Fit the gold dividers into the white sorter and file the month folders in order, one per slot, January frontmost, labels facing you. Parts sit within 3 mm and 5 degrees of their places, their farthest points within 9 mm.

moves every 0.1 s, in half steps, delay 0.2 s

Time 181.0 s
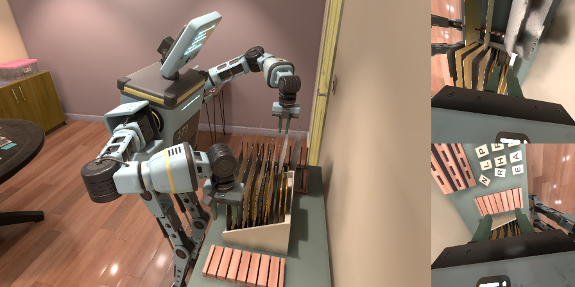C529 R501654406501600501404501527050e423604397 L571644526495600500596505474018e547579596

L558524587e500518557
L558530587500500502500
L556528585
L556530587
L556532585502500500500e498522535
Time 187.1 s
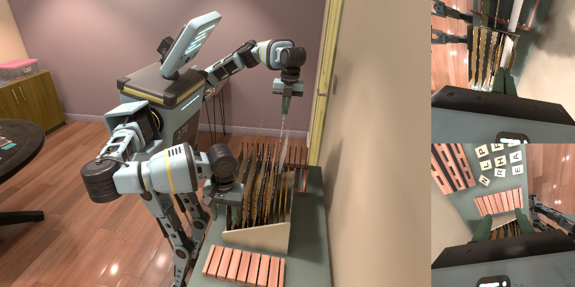C529 R501655406501600501404500527050e423604397 L564613505493600501596507474002e537568574

hold
L500500500500502500500
hold
hold
L496512503
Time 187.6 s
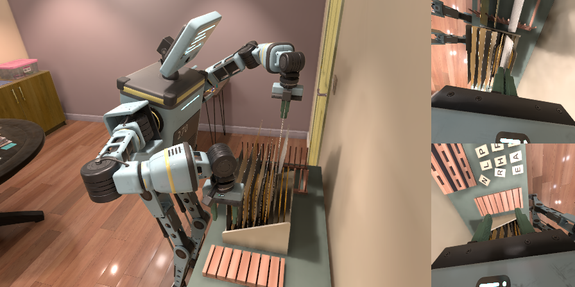C529 R501655406501600501404501527050e423604397 L564616505493600501596507473002e538569575

L492528503
L497552505498500500500e511510514
L500570502
L500582502
L502584500
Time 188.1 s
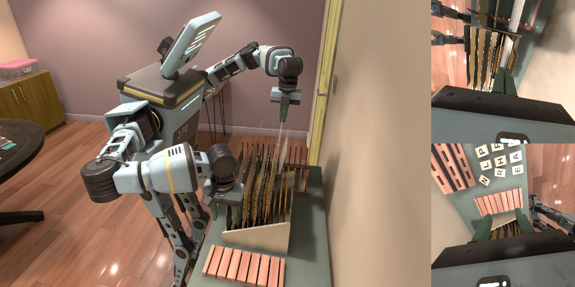C529 R501655406501600501404501527050e423604397 L563623505493600501596507473002e540571577

L502574500e514528498
L500562500
L500550500
L500540500
L500534500
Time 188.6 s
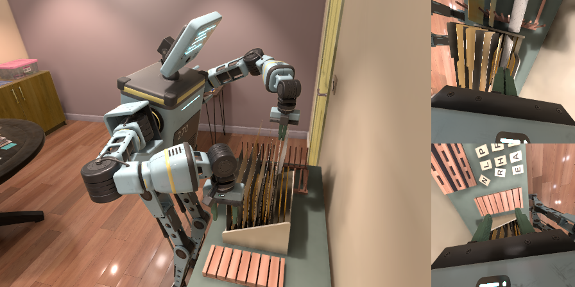C529 R501655406501600501404501527050e423604397 L564643505493600501596507473002e544579578

L500526500
L500514500
hold
hold
L500500500500500500510
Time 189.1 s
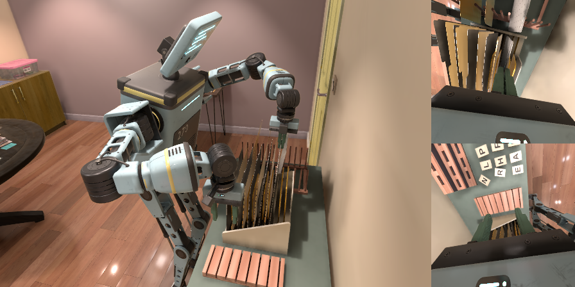C529 R501655406501600501404501527050e423604397 L564652505493600501596507473002e546583577

L500500500500500500506
L500498500
L502482500
L503466504e492478503
L500454522
L498450545500500500511
L497468572
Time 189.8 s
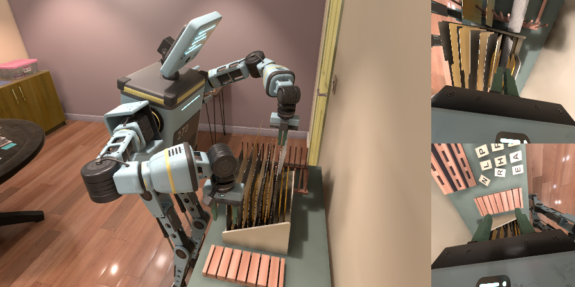C529 R501655406501600501404501527050e423604397 L564647506493600501596507473006e545581578

L494490592
L492504601e500488600
L489508599e493490597
L489514597e491500597
L491518597e488506592
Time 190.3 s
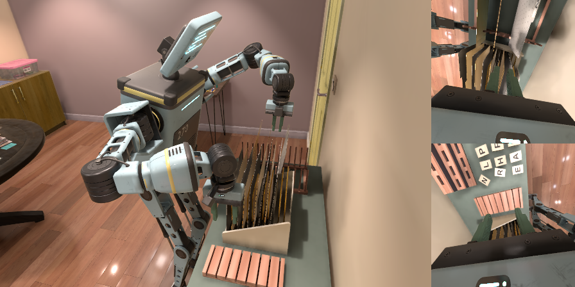C529 R501655406501600501404501527050e423604397 L562642528494600500596506473017e545575598

L491522597
L493520595
L491526595502498500500
L491528595
L493528595e466528583
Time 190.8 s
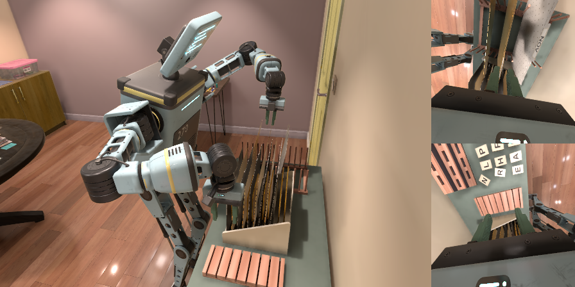C529 R501655406501600501404501527050e423604397 L560647555494600500596506473017e541578624

L493528595
L492528593e460554582
L492532591502500500500
L493536585
L493538572
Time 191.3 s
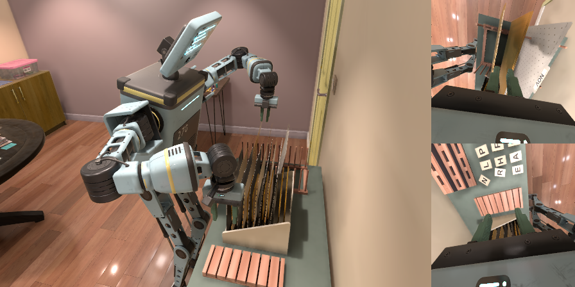C529 R501655406501600501404501527050e423604397 L557655581494600501596506474017e532588648

L494536548e469544540
L496530525e483532521
L500518510e494514509
L502502502500500498500e496498503
hold
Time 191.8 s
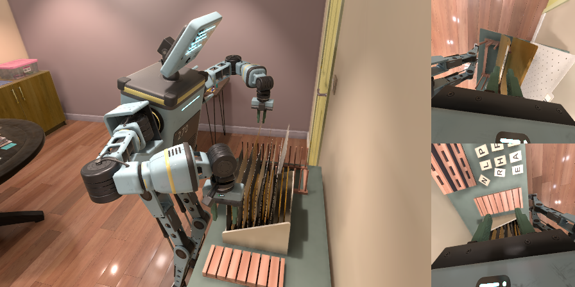C529 R501654406501600501404501527050e423605397 L555664596494600502596506474017e522601661

hold
L500510500
L500518498
L498524498
L498526500
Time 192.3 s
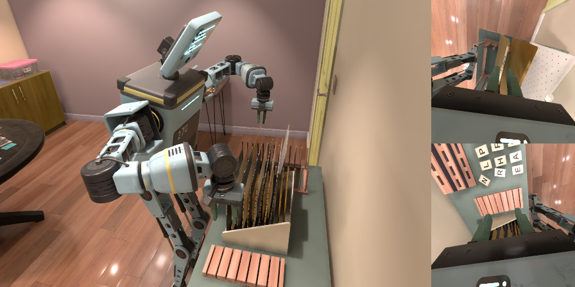C529 R501655406501600501404501527050e423604397 L556666596495600502597505474017e522601661

L498522500
L500514500
hold
hold
L500500500500500500483
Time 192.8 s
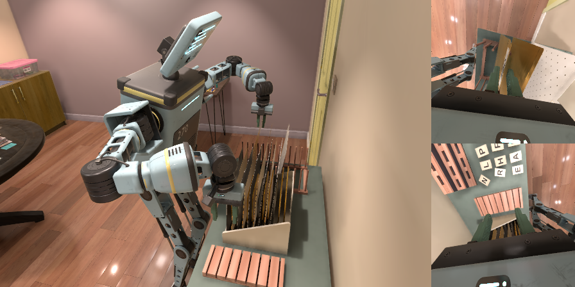C529 R501655406501600501404501527050e423604397 L555671596495600502597505474017e522602661

hold
hold
hold
L502496500
L500480502
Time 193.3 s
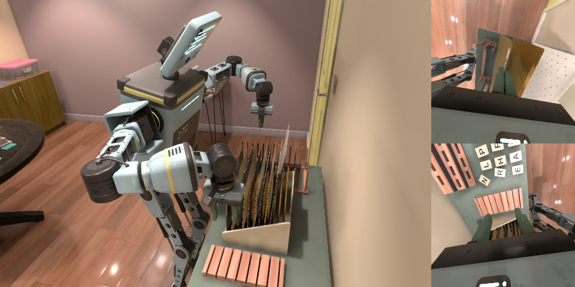C529 R501655406501600501404501527050e423604397 L555671596495600502597505474001e522602661

L501458504
L501432504
L501412504
L501402506
L501396508502500500500e496468499
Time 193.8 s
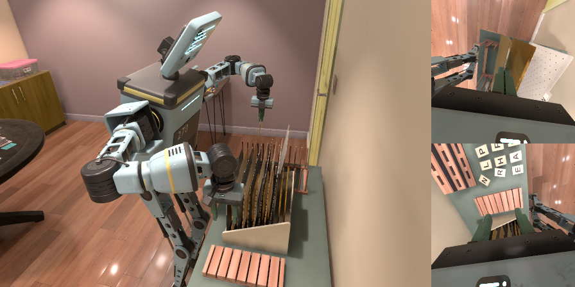C529 R501655406501600501404501527050e423604397 L555660596495600502596505474001e521601662

L501394506
L503392504
L510394500
L516396499
L524396496e513448469
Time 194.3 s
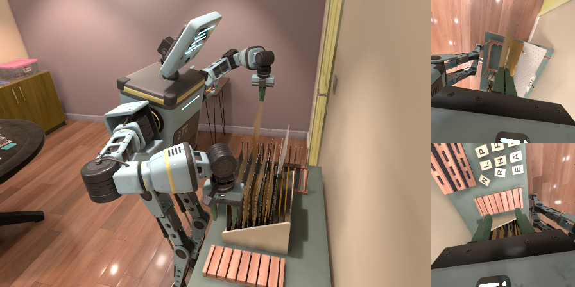C529 R501655406501600501404501527050e423604397 L556631598495600502596505474001e520593661

L533398492e516444463
L547408488e520444454
L560424483
L579446478502500498500
L594470471
